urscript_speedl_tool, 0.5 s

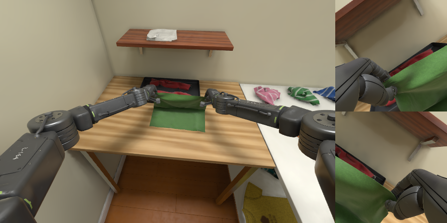R 201 494 584, -12 90 43, 10 -42 90, 0, tips 12 40 101, 14 48 105, 3 46 104, -10 42 103, -24 43 92. L -67 493 614, 21 89 39, -10 42 -90, 0, tips 14 -43 101, 19 -47 107, 3 -37 102, -10 -38 102, -23 -40 92. Base. Head 6 45. Camera 1471, 0 71 71, 100 0 0

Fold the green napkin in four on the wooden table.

speedl(in_tool([0.000, -0.073, 0.019, -0.09, 0.00, -0.01]), a=5) # right
rq_move(255) # right
set_thumb([0.000, 0.000, 0.000]) # right
set_index([0.000, 0.000, 0.000]) # right
set_middle([0.000, 0.000, 0.000]) # right
set_ring([0.000, 0.000, 0.000]) # right
set_little([0.000, 0.000, 0.000]) # right
speedl(in_tool([-0.008, 0.069, 0.021, 0.08, 0.00, 0.01]), a=5) # left
rq_move(255) # left
set_thumb([0.000, 0.000, 0.000]) # left
set_index([0.000, 0.000, 0.000]) # left
set_middle([0.000, 0.000, 0.000]) # left
set_ring([0.000, 0.000, 0.000]) # left
set_little([0.000, 0.000, 0.000]) # left
set_base([0.000, 0.000, 0.000])
set_head([0.00, 0.00])
